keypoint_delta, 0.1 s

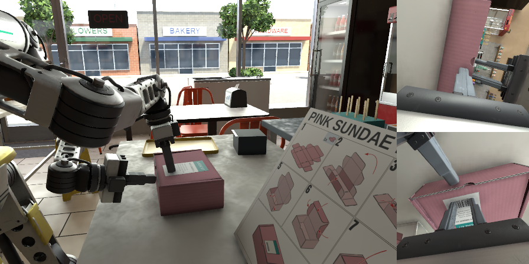R -80 268 678, 18 98 4, -21 0 98, 30. L -131 298 658, 87 24 44, 24 -97 5, 0. Base. Camera 357, 0 25 97, 100 2 0

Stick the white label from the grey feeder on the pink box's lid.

R500493500499500499499500499 L496494499501496500499504500 B500500500
